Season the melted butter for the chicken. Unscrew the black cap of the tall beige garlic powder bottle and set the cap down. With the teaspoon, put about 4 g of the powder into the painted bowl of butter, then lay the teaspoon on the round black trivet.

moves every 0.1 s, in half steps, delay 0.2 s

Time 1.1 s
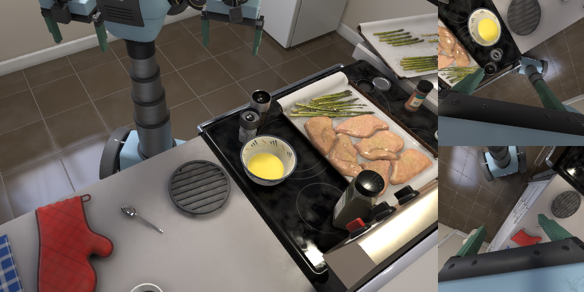C552 R424637431501600501598500478110e356597459 L514631426500600500402500522110e562595480

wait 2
L505500497500498502500
L512498492497496504500
L519496486495492505500e508508510
L526496481494488507500e509510514
L533496478492486509500e513516515
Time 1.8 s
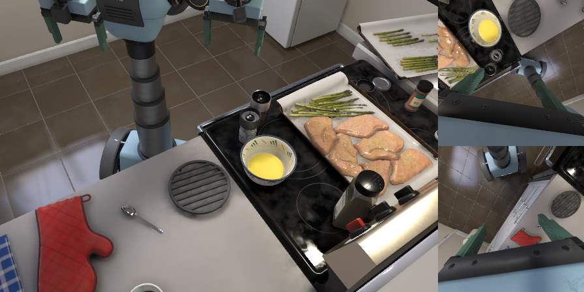C552 R424637430501600501598500478110e356597459 L516631425498600498402498519110e564596481

L542498474490484508500e516524513
L551500470490482510500e517528516
L558504467489480512500e519534516
L564506464489478514500e520538514
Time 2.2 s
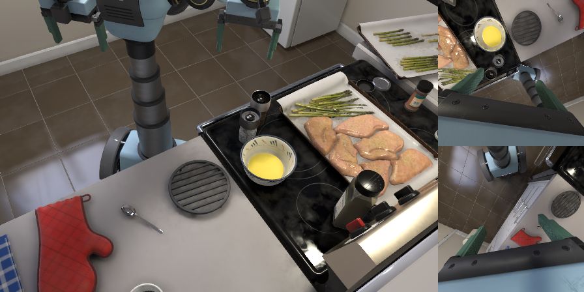C552 R424637431501600501598500478110e355597459 L525630419491599491401492507110e567601484

L569512463489476514500e518542510
L573518460489476514500e517546506
L574526458489476514500e516548503
L574534458491476513500e514550501
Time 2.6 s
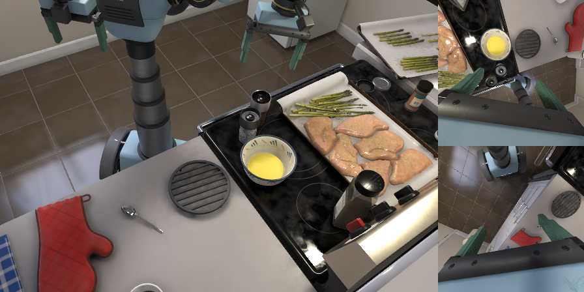C552 R424637431501600501598500478110e356597459 L542633410481596480403479489110e571611487

L572542457493476513500e512552492
L568548455494478511500e509552487
L563552451496480509500e504552480
L557556448497480505500e500546469
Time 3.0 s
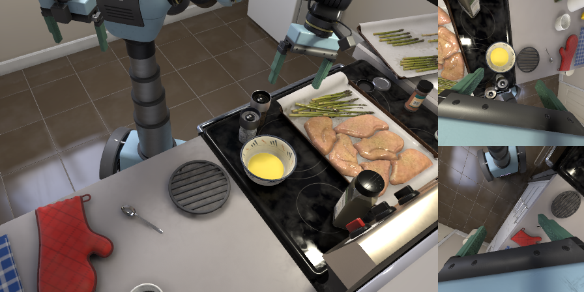C552 R424637431501600501598500478110e355596459 L556641402477593472408470476110e573622485

L550558447497482504500e499540465
L542558445500484500500e493536462
L535554446500488498500e488530457
Re502500500 L530550445501490494500e487522454
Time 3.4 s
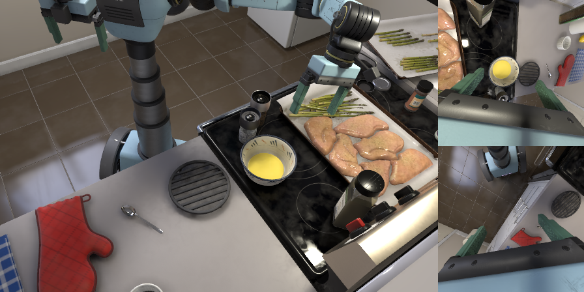C552 R424637431501600501598500478110e356597459 L568655390477592468414466463110e573631478

L528540444500490490500e483516454
Re500502500 L528530440499490485500e480506449
L527522446501490484500e477498452
Re500498500 L530510453499490484500e480490459
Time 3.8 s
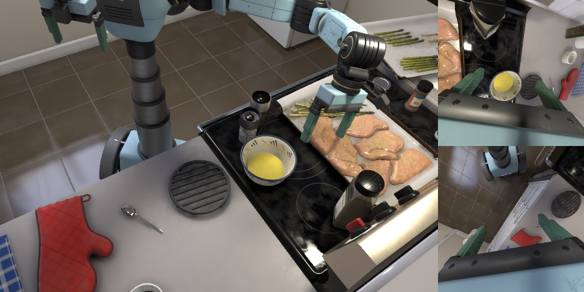C552 R424637430500600501598500478110e356597459 L574663378486593467414472457110e569634467

Re500498502 L531504459499490484500e480484465
L536492464498490481500e481484472
L537484469498488479500e481480472
L538480473498488479500e482478476
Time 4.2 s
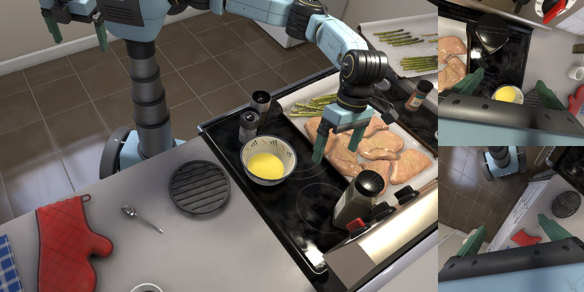C552 R424637431500600501598500478110e356596459 L580664371498594466415481452110e565631459

L539474479496490481500e487478483
L538470485495492483500e489478484
L535468489497492483500e488476487
L533470490497492485500e490478490
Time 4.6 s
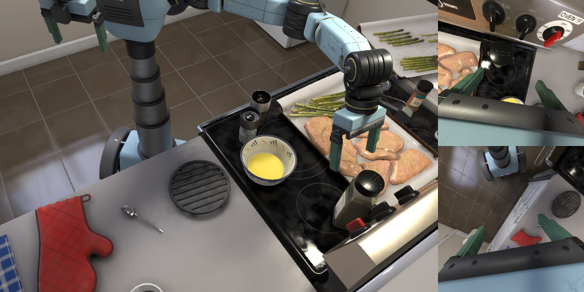C552 R424637431500600501598500478110e356596459 L588659366513593465417492445110e561627455

L526474493496494487500e494482491
L523478498498494489500e495486495
L516482499500496492500
L509490498499498496500
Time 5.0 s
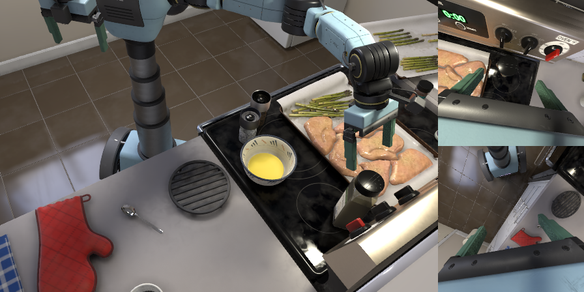C552 R424637431500600501598500478110e356596459 L594653365524590465419499441110e560623453

hold
hold
hold
L503520496500500500476
L506542493
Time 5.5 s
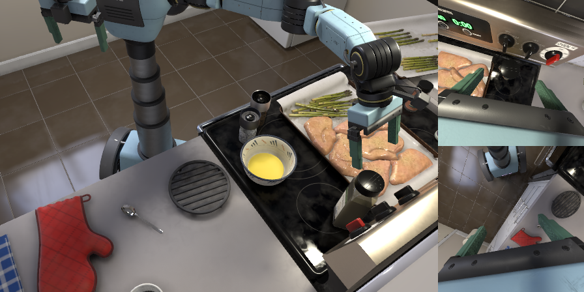C552 R424637431500600501598500478110e356596459 L595652365526590465420500441110e559622453

L508560489
L509564487
L509560487
L507550485
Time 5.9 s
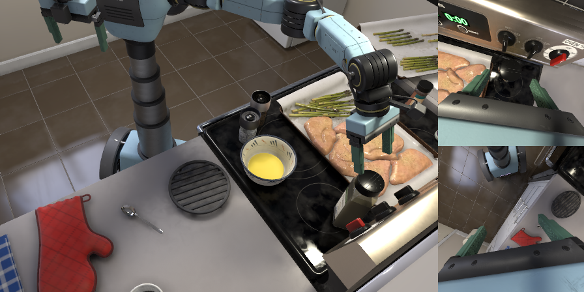C552 R424637431500600501598500478110e356596459 L597661363526590465420500440086e559626452

L507540485
L509532487
L506518493
L502506498
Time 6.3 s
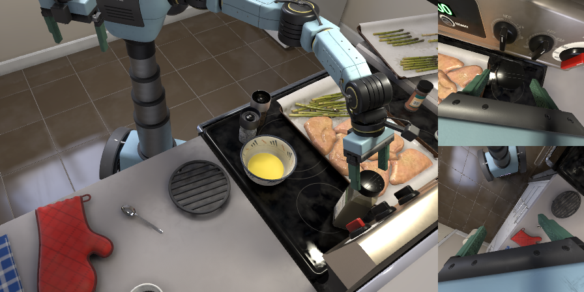C552 R424637430501600501598500478110e356596459 L599672360526590465420500440086e557629448

hold
hold
L503508496
L505514495
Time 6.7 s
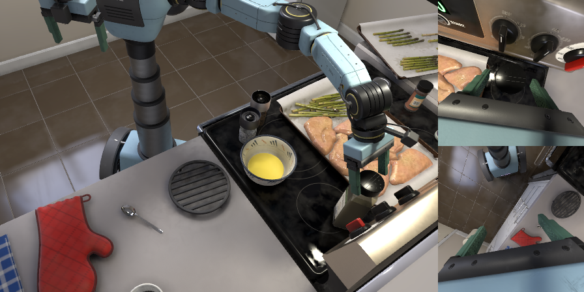C552 R424637431501600501598500478110e356596459 L599673359526590465420500440086e556629448

L505512497
L502504498
hold
hold
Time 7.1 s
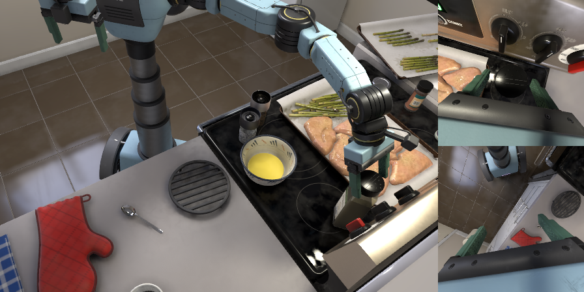C552 R424637430500600501598500478110e356596459 L600675359526590465420500440086e555630446

R500500500500500500486 L500500500500500500460
L500500500500500500460
L500500500500500500460
L500500500500500500460
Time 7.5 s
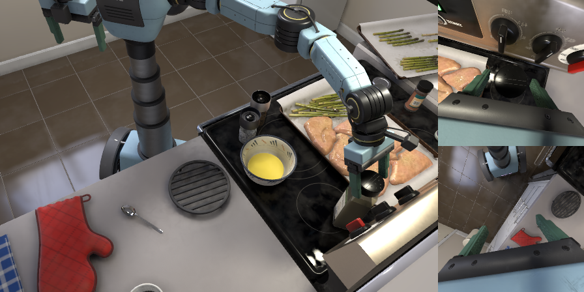C552 R424637431501600501598500478096e356596459 L600675359526590465420500440064e555630446

L500500500500500500490
L500500500500500500490
L500500500500500500490
hold
R500502500502502500500 L500496502
R509508498509514496500 L494480507
R517514495516528491500 L485462513
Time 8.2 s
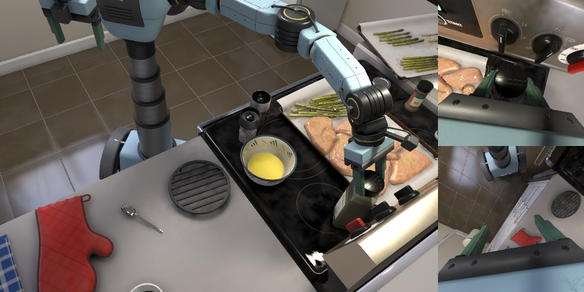C552 R424637430501600502597500477096e356596459 L600675359526590465420500440062e555630446

R524520493521540488500 L464452515500504500500
R528524491525548487500 L440448512500510500500
R533524490527550485500 L415452505500516502500
R533524488526550481500 L400456502500518502500
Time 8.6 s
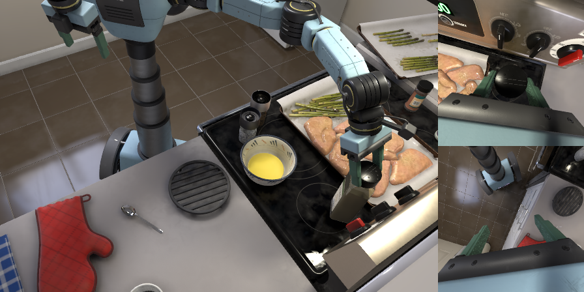C552 R429641429510598515588498452096e358601456 L593666361525590464418501443062e560627453

R533524486523550478500 L391460505500520500500
R532524484521550476500 L387462506500522500500e504486509
R534524484517550475500 L386466508500522502500
R536522483516550473500 L386470510502522502500
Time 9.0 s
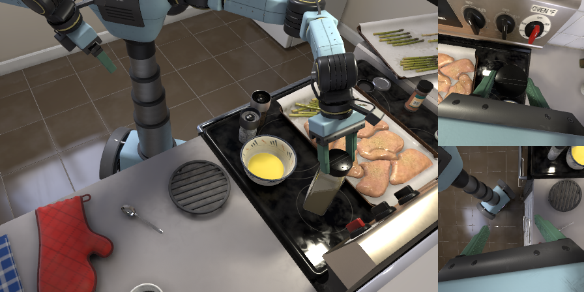C552 R436646426532591525564499423096e356608454 L571658362520590461410501456062e562625456

R536522483514550470500 L387474514502522500500
R535520480510550469500e460528508 L387476516500522500500
R533520478508550469500e461522511 L386480520500522502500
R533520478504550468500 L385484522500524502500
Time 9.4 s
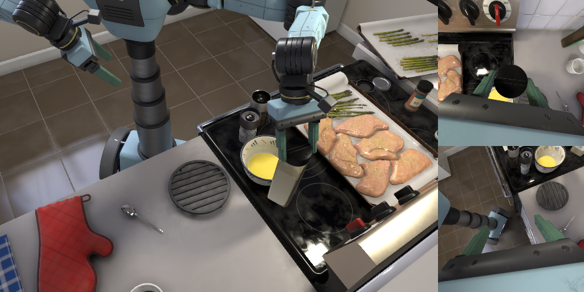C552 R444651422558579517530498405096e349615454 L547652364513590458404501471062e561624455

R533520476502550468500 L387490524500524500500
R532520474498552469500 L387494526500522500500e483482482
R530518473494550468500 L390498529502522500500
R529516475492548470500 L396498530500522502500
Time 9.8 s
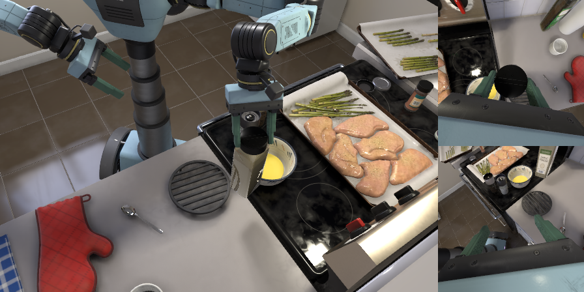C552 R451655417577564493492499400096e342618456 L522650369506590456401500487062e559621452

R524512482493536476500e540396516 L422502523500516502500
R523508498497518485500e578366526 L452504515500510500500
R516508503498512491500e629344540 L467504512500508500500
R504502493498514491500e636370546 L469502512500506500500
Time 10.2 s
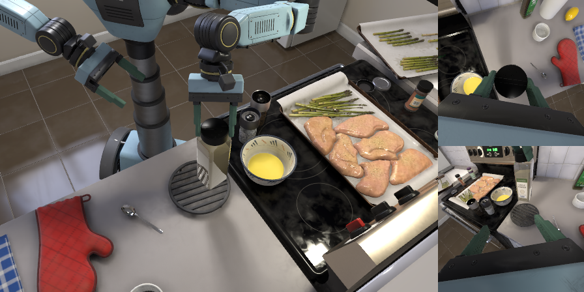C552 R457659414582548470466499406096e350600460 L504650374500590456400500500062e556619449

R496496481494520491500e594432531 L469500512500506500500
R501502486496518491500 L465502511500508500500
R507508487494520489500 L454504515500510500500
R518512483489532482500 L432510525500514500500
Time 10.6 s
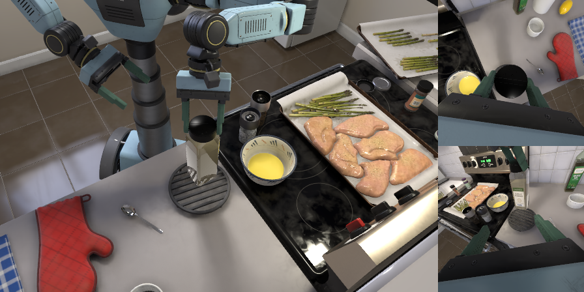C552 R457659411580542457453499412096e371582466 L497651376498590456400500505062e554619447

R523514476482544478500e594512490 L411516537500518500500
R520518471478550477500e569540473 L402520541502520502500
R516518471478552477500e548564457 L407520538502520500500
R516520473476552479500e535584448 L429516528500516500500
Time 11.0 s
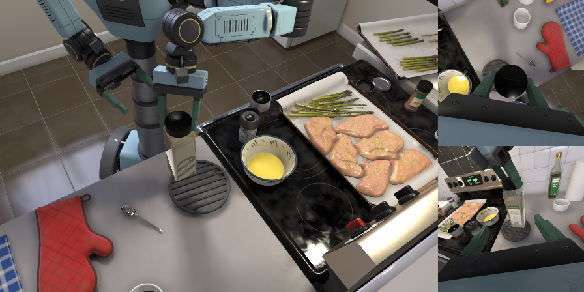C552 R461662405567522429428498431096e388584464 L478655384492590457402500518062e548618442

R517518477475550483500e527598446 L457510520500510500500
R513516484480542486500e523594458 L482504511
R508510489486530489500e520570473
R503504495491514494500e507540485
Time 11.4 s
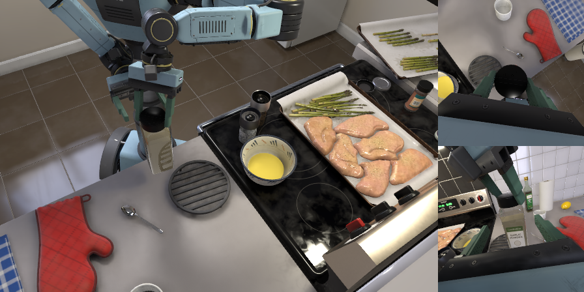C552 R464666401541503409409499459096e395603454 L470657387490590458403500524062e544617438

R500500498496504497500
hold
hold
R507512485500500500492e495518493
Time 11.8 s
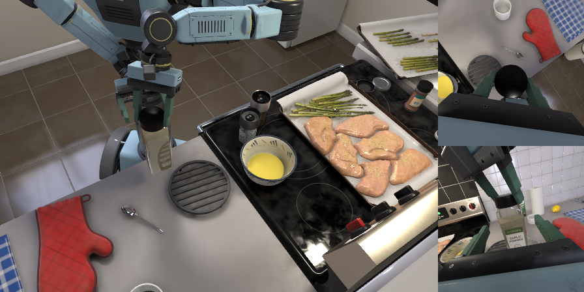C552 R464666401537500407407500463096e396608452 L470657387490590458403500524062e544617438

R513522468e487544483
R515526456e480558480
R518524451e477564481
R518518451e480558486
